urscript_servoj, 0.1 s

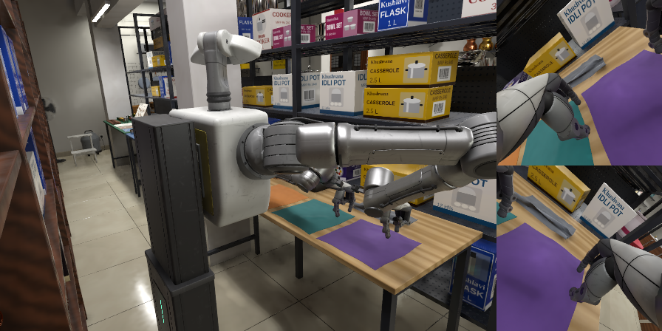R joints 76 67 -114 131 14 -62 113, 549 -218 69, 3 0 -100, 100 0 3, 22, tips 14 23 133, 17 76 135, 7 47 79, -11 43 71. L joints 52 27 -75 119 17 -98 93, 549 -14 69, 3 0 -100, -100 0 -3, 30, tips 13 -18 134, 16 -82 136, 7 -47 80, -11 -43 71. Torso joints 730. Base. Camera -339 -766 597, 51 82 -28, 84 -54 -6
servoj([1.3256, 1.1624, -1.9840, 2.2908, 0.2512, -1.0874, 1.9739]) # right
rq_move(200) # right
set_thumb([0.014, 0.023, 0.133]) # right
set_index([0.017, 0.076, 0.135]) # right
set_middle([0.007, 0.047, 0.079]) # right
set_ring([-0.011, 0.043, 0.071]) # right
servoj([0.9121, 0.4705, -1.3146, 2.0706, 0.3028, -1.7156, 1.6162]) # left
rq_move(180) # left
set_thumb([0.013, -0.018, 0.134]) # left
set_index([0.016, -0.082, 0.136]) # left
set_middle([0.007, -0.047, 0.080]) # left
set_ring([-0.011, -0.043, 0.071]) # left
set_torso([0.730])
set_base([0.000, 0.000, 0.0000])

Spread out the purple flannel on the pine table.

servoj([1.2974, 1.1964, -1.9937, 2.3010, 0.2202, -1.0662, 1.9701]) # right
rq_move(177) # right
set_thumb([0.013, 0.018, 0.134]) # right
set_index([0.016, 0.083, 0.136]) # right
set_middle([0.007, 0.047, 0.080]) # right
set_ring([-0.010, 0.043, 0.071]) # right
servoj([0.9149, 0.4426, -1.3436, 2.0657, 0.2999, -1.7331, 1.6443]) # left
rq_move(178) # left
set_thumb([0.013, -0.017, 0.134]) # left
set_index([0.016, -0.084, 0.135]) # left
set_middle([0.007, -0.046, 0.080]) # left
set_ring([-0.011, -0.043, 0.072]) # left
set_torso([0.728])
set_base([0.000, 0.000, -0.0001])
